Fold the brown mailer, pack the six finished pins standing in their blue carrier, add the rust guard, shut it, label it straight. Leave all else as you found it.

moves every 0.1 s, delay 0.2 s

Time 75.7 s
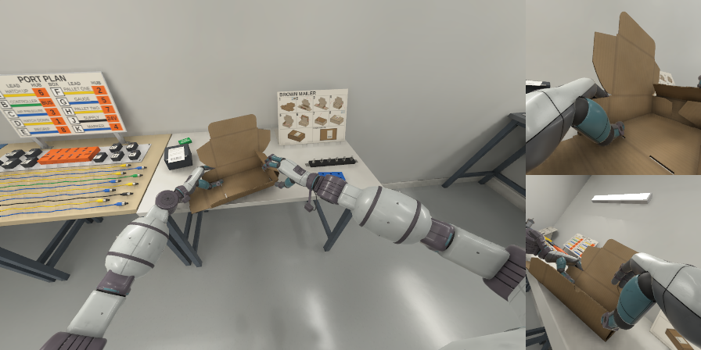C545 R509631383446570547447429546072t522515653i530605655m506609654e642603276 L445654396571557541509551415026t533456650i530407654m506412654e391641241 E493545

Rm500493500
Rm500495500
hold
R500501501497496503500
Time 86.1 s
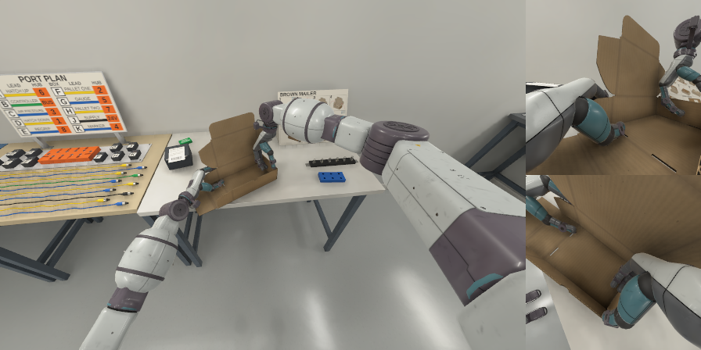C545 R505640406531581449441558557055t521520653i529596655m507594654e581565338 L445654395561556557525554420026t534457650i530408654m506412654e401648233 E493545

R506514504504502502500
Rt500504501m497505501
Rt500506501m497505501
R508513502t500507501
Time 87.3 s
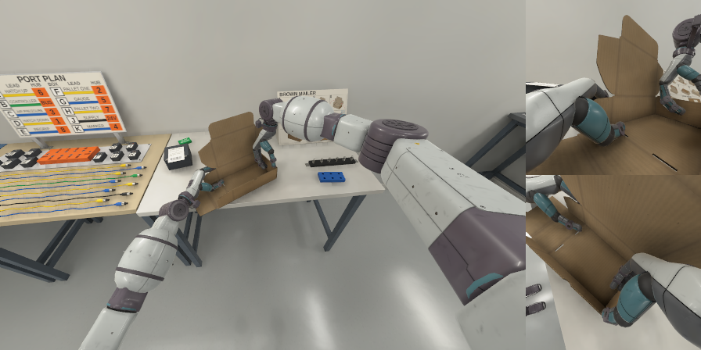C545 R506638407537579451433559545044t524527653i529587654m507596656e576564339 L444654395561556557525554420027t534458650i530409654m506412654e400648232 E493545

R504516504t496500500i500502501m499494499
R504520504502501501500m499495499
R505522503t495500500i500503501
R507519502t495502501i500503501m499499500
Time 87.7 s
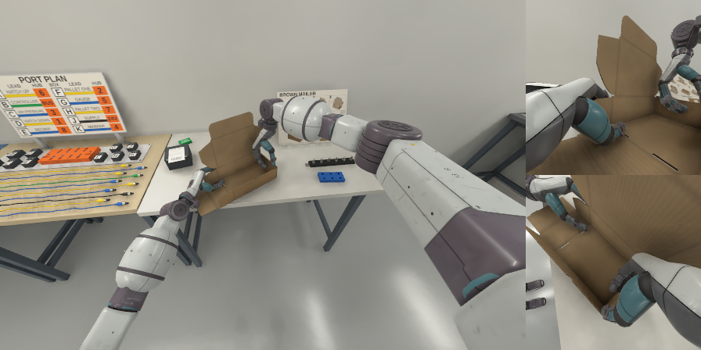C545 R506639409537580453430558543041t527526652i529583653m507591655e575565340 L445654396561555557526554420027t534458650i530409654m506412654e401648233 E493545

Rt495502500m499501500
Ri500502500
Rt495502500i500502500
R508514500
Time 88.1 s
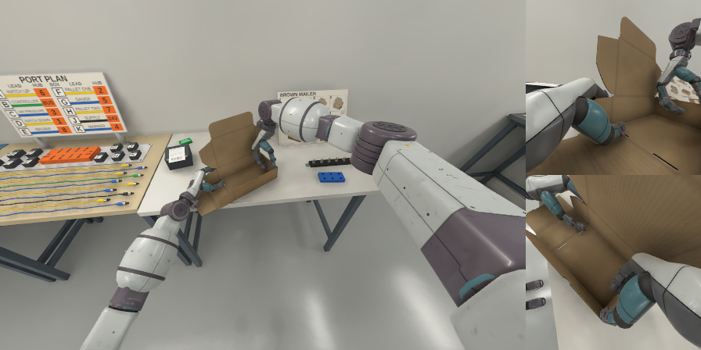C545 R505640409538580453431558543045t526522653i529586654m506588654e573566340 L445654396561555557526554420027t535457650i530408654m506412654e401648233 E493545

R505503500502500502500i500502501m499503501
R500490499i500504501m499504501e514492500
R495483498503499505500t496500500i500505500m500504500
R490481498506498507500t497498501
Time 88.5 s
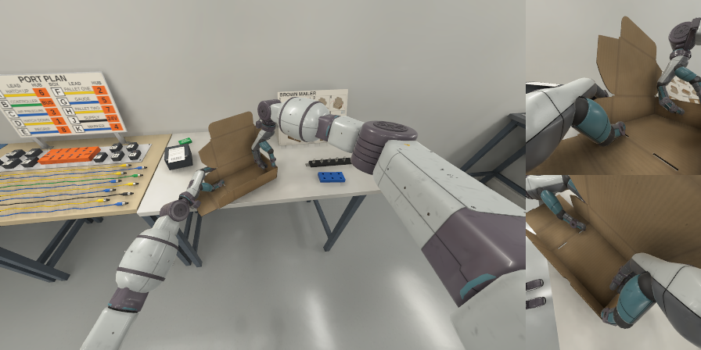C545 R505639408538579453431559543046t524524653i529589655m506592655e575564339 L444654395561555557526554420027t535457650i530408654m506412654e401648232 E493545

R489490496509497510500m500501500
R490497496512497513500
R492500496513496515500
R492502496513496515500
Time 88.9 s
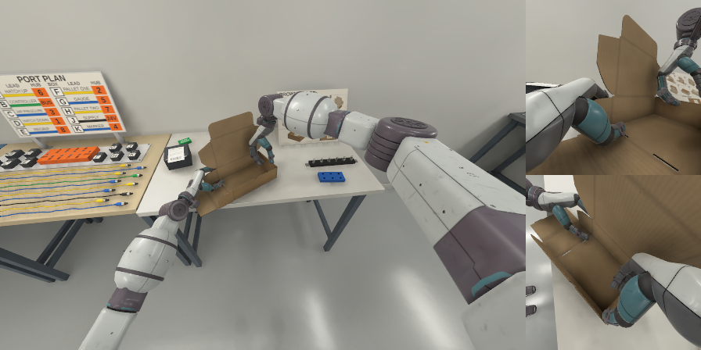C545 R501633407529589464423544547051t521522654i529593654m506594654e585563337 L444654395561556557525554420027t535458650i530409654m506412654e400648232 E493545

R491502496513497514500
R491504495512497514500 L499508500499500501500t490515503
R492503495512496514500e530513483 L501503501497500500500m500499500
R493505495513496514500e529514482 L502499501495499499500i500502500
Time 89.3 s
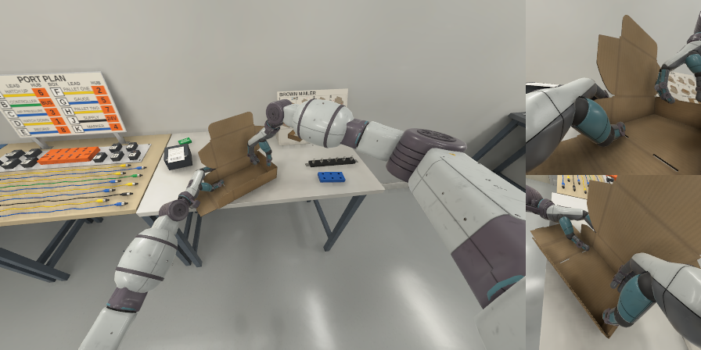C545 R497633406512598483415519548051t521522654i529593654m506594655e599568331 L444654395561556557526554420028t534459650i530409654m506412654e401648232 E493545

R494505495513496515500 L503494502493499499500t490513503i500503500
R495508494512496514500 L503493501493499499500t491509502i500500501m500502500
R494514494508493508500 L502490503493498499500i500502500m500502500
R491522494503490501500 L499491506494497498500t496500500m500501500
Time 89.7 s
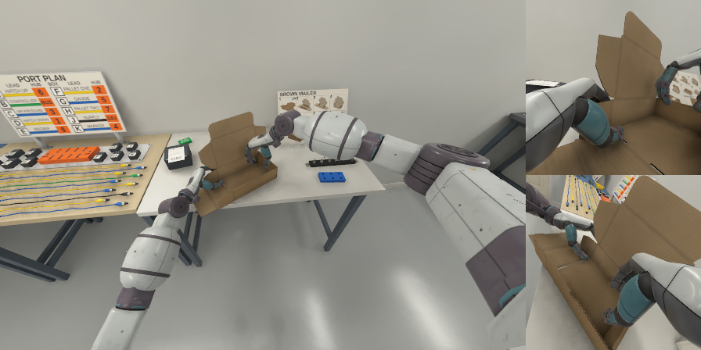C545 R493635404494600501411494544050t521522654i529593654m506593655e609575324 L446651395561558553528546416035t525467653i530411655m506412654e409651233 E493545

R491532494499488495500 L497494510497496499500t498501500
R495537493497488492500 L494499511499496500500t499501500i500501500
R499526491498492494500e489503505 L496500510499498500500
R503511489499498497500 L497500509500501500500
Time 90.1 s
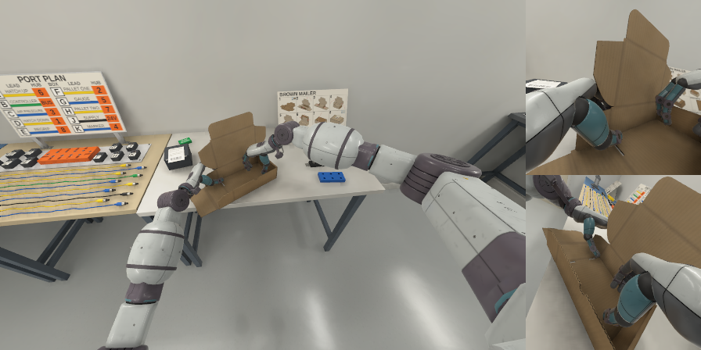C545 R491646401497600501405497530050t521522654i529593654m506594655e605580325 L445648398560560553533541415037t521470653i530413654m506413654e416653237 E493545

R504501489500503499500 L501500507500504500500
R503501489499504500500 L501502506500506500500
R501501489499504501500t500501499 L502501508500508500500
R501502488500505500500 L502502509500508500500
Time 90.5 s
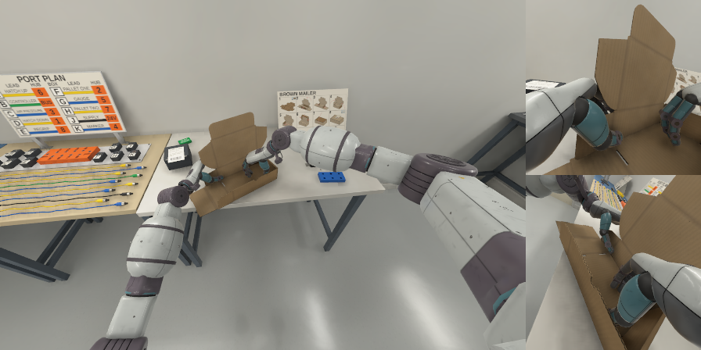C545 R492648397500600500405500530050t521522654i529593654m506594655e606579324 L444648402562560550529541414038t521471653i530413654m506413654e411650241 E493545

R501502487500505500500 L503502509500508500500
R501501487500505500500 L504502508500508500500
R501501487500505500500t500499500 L504501508500509500500
R501501487500505500500 L505501508499509500500
